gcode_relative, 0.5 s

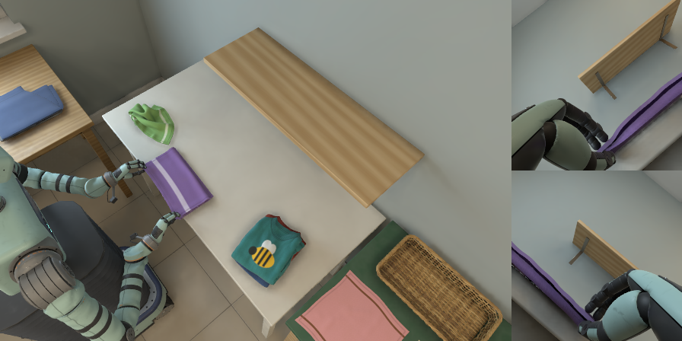R 433 -125 13, 86 17 -49, 50 0 87, 11, tips 13 27 105, 18 50 106, 3 51 105. L 449 141 15, 85 -17 -50, -50 0 -86, 12, tips 13 -26 104, 18 -51 105, 4 -51 105. Base. Camera 315 -739 1276, 33 39 -86, 77 -64 0

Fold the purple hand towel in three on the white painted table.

T1 G91 G1 X-0.5 Y0.3 Z7.4 A0.0 B0.0 C0.0 S0.0
T1 M100 (thumb) -0.8 5.4 0.1
T1 M100 (index) 0.2 -8.9 -1.5
T1 M100 (middle) 1.0 -8.3 0.2
T2 G91 G1 X-1.7 Y0.0 Z7.7 A0.0 B0.0 C0.0 S0.0
T2 M100 (thumb) -0.8 -6.1 0.3
T2 M100 (index) 0.1 7.8 -0.6
T2 M100 (middle) 0.0 8.0 -0.6
